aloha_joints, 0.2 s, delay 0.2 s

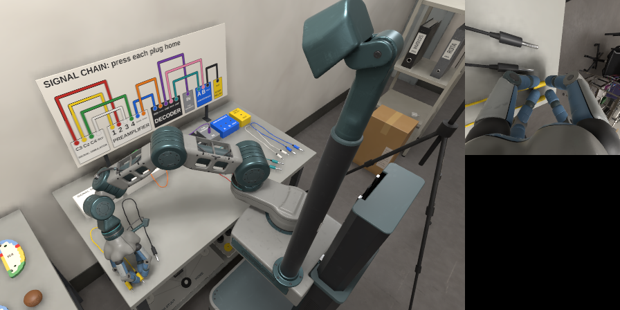R joints -17 -40 60 73 -49 55 -39, 290 464 27, -52 0 -86, -61 70 37, 22, tips 0 -21 157, 20 0 157, 0 20 157, -20 0 157. Torso joints 590. Base. Camera -173 575 965, 48 -54 -70, -71 -70 6
[-0.295, -0.692, 1.046, 1.273, -0.857, 0.965, -0.688, 0.14, 0.000, -0.021, 0.157, 0.020, 0.000, 0.157, 0.000, 0.020, 0.157, -0.020, 0.000, 0.157, 0.590, 0.000, 0.000, 0.000]

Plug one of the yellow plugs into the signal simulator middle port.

[-0.290, -0.701, 1.056, 1.273, -0.841, 0.956, -0.702, 0.14, 0.000, -0.021, 0.157, 0.020, 0.000, 0.158, 0.000, 0.020, 0.157, -0.021, 0.000, 0.157, 0.590, 0.000, 0.000, 0.000]
